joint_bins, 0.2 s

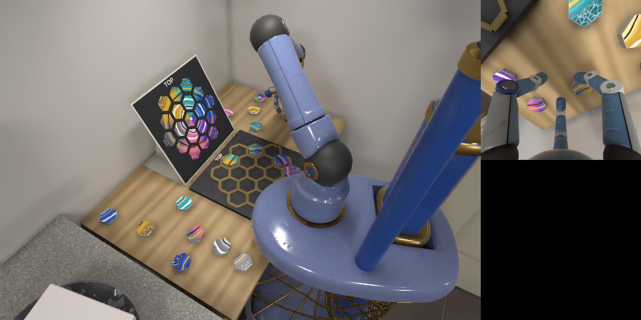R joints 47 51 -44 98 45 51 -22, 169 -473 70, 1 2 -100, 4 -100 -2, 49, tips 0 -33 147, 28 16 147, -28 16 147. Torso joints 579. Base. Camera 168 542 892, 12 -66 -74, -99 -17 -1

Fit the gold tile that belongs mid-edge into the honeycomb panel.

142 144 133 96 124 138 125 88 128 128 128 128 128 128 128 128 128 128 128 128 128
